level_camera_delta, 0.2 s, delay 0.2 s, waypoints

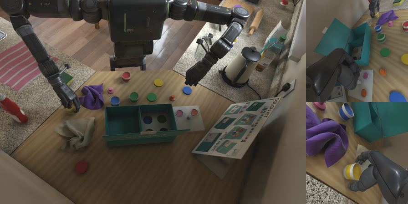R -320 950 528, -14 95 -28, 89 0 -46, 69, tips 15 5 125, 23 90 126, 6 88 125, -10 40 66, -21 39 60. L 279 795 623, -7 100 -6, 78 9 61, 0, tips 21 -44 80, 17 -47 124, 6 -44 75, -10 -40 67, -22 -39 60. Base. Camera 988, 10 85 52, 99 -12 0

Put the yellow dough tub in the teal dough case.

R500501500501500500499t500501500i500498500m500501500r500500500l501500500 L500500500500500500500t500500500i500500500m500500500r500500500l500500500 B500500501
